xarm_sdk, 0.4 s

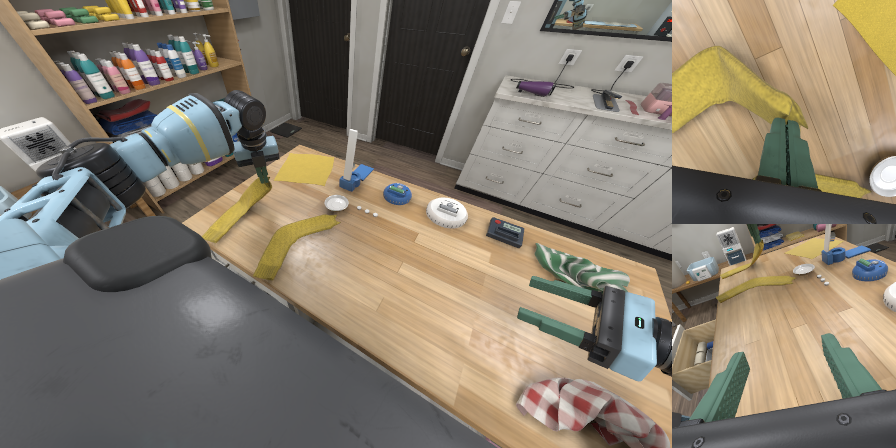R 464 -143 1017, 17 92 -34, 98 -18 -2, 68. L 519 540 964, 7 9 -99, 80 -60 0, 1. Base. Head 32 47. Camera 137 42 1391, 58 36 -73, 53 -85 0
right.set_servo_cartesian([463.6, -142.5, 1017.0, -177.1, -69.9, 76.8])
right.set_gripper_position(528)
left.set_servo_cartesian([519.2, 539.9, 964.0, 180.0, -6.5, 53.0])
left.set_gripper_position(6)
base.move(0.0, 0.0, 0.0)
head.move(32.1, 46.9)

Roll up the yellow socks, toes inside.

right.set_servo_cartesian([463.7, -142.5, 1016.8, -177.0, -69.9, 76.7])
left.set_servo_cartesian([483.2, 544.0, 1031.9, 179.8, -11.4, 58.7])
left.set_gripper_position(3)
base.move(0.0, -0.1, 0.0)
head.move(32.1, 47.0)
